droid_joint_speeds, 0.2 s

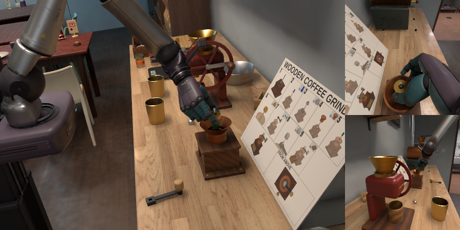R joints -5 37 5 108 106 -54 5, 565 -73 1083, 56 -16 -81, -27 -96 0, 30, tips 13 13 125, 15 73 125, 6 43 74, -10 40 66, -21 39 59. Torso joints 834. Base. Camera 388 -913 1555, 6 88 -47, 98 -13 -12

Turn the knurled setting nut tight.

[-0.15, 0.14, 0.12, -0.28, 0.13, -0.17, -0.13, 0.79, 0.009, 0.011, 0.001, 0.000, 0.000, 0.000, 0.000, 0.000, 0.000, 0.000, 0.000, 0.000, 0.000, 0.000, 0.000, 0.000, 0.000, 0.000, 0.00]
